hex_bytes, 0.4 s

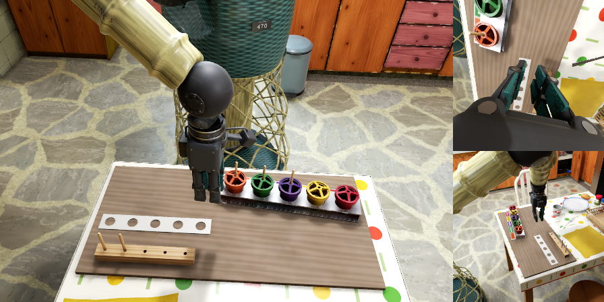R -25 543 473, 1 100 0, -16 0 -99, 21. Camera 1401, 1 68 73, 100 -2 0

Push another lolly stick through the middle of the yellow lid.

3E5A93885800800800CFF
